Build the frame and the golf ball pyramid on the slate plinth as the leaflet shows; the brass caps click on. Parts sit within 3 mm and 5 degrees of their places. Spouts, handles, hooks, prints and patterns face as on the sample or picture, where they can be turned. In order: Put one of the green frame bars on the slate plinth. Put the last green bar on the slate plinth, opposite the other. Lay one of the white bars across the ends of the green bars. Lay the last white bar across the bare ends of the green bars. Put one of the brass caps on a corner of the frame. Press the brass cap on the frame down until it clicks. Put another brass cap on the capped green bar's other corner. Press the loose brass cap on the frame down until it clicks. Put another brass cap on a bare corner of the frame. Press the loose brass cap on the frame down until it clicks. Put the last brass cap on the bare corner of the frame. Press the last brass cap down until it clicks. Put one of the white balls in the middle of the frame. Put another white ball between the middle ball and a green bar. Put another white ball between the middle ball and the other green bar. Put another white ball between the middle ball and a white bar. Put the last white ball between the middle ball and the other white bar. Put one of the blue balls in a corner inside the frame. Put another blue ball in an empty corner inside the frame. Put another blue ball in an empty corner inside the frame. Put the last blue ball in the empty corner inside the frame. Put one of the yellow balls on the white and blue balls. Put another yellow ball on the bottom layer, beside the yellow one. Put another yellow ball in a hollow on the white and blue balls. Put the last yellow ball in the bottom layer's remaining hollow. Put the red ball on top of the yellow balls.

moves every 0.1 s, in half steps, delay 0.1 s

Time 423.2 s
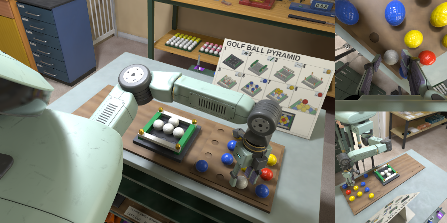C540 R563664369500600500594500535049e483609409

R500500500500500500460
R500500500500500500490
R500500500500500500490
R500500500500500500490
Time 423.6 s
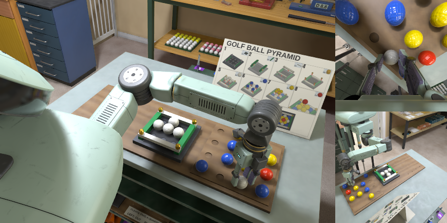C540 R563664369500600500594500535038e483609409

hold
R500496500
R498486501
R493474504
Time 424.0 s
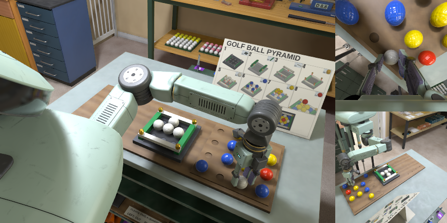C540 R563664369500600500594500535038e483609409

R476462518
R458454530500502500500
R451462535500512500500
R449472536502524499500e445502522
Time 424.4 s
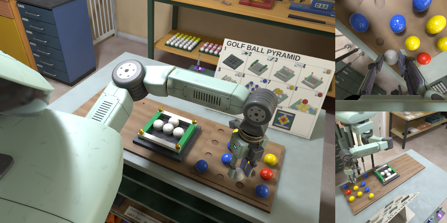C540 R558656372501600500594499534038e477606410

R444480539501532497500e438514527
R439482545499536496500
R429482552499538496500
R426484554501540497500
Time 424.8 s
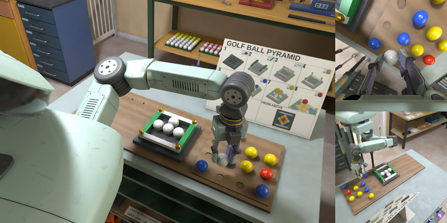C540 R546651381504600500599496513038e463607416

R419486559501540497500
R416488561499538496500e400522511
R417490560499538496500e396512502
R424492555498540497500e403500492
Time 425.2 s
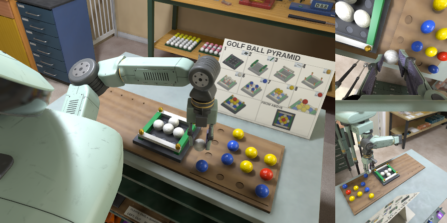C540 R529648393507600499598492483038e442612420

R432496550498540497500e415500487
R437500547498538497500e426514489
R444504539501530497500e435506485
R449510536501522497500e440500482
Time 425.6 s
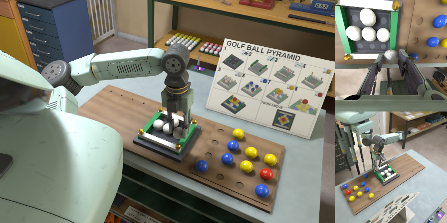C540 R514647404510599495589489456038e422614418

R453524534500512500500
R458538530
R474544519
R492542506
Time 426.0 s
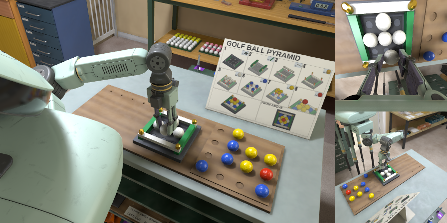C540 R503652412510599493584488447038e411617415

R500534500
R501522502
R500510500
hold
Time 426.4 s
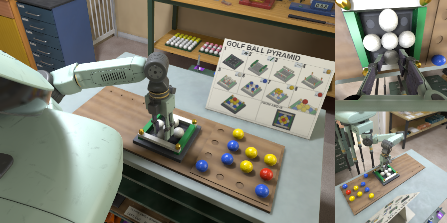C540 R502659413510599493584488447038e409621415

hold
R500500500
R500500500500500500510
R500500500500500500506
hold
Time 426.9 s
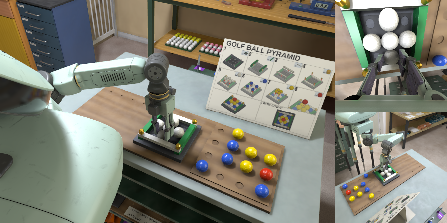C540 R502659412510599494584488447038e409621415

hold
R500498500
R500490500
R502478499
